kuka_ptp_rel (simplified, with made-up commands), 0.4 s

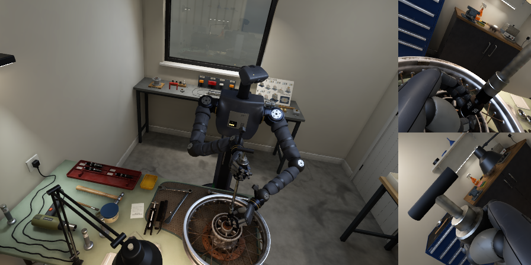R joints 58 3 -44 95 -13 -67 133, 692 57 538, 70 71 -7, 71 -71 -1, 0, tips 16 52 117, 21 56 124, 5 37 118, -12 45 120, -25 65 109. L joints 50 33 -73 78 17 -10 117, 668 40 187, 21 -88 -42, -97 -23 0, 19, tips 15 -28 124, 24 -62 125, 6 -62 125, -10 -43 56, -22 -42 51. Torso joints 776. Base. Camera 1415 -89 1157, -84 -10 -54, -18 98 11

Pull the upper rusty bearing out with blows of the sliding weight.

R: PTP_REL {A1 -0.76, A2 0.30, A3 -0.03, A4 0.36, A5 -0.37, A6 0.41, A7 0.19}
R: SET_thumb({thumb_x 0.2, thumb_y 1.7, thumb_z 0.7})
R: SET_little({little_x 1.3, little_y -0.6, little_z 0.2})
L: PTP_REL {A1 -0.30, A2 -0.47, A3 0.23, A4 -0.48, A5 -0.26, A6 0.08, A7 -0.19}
L: GRIP(4.6)
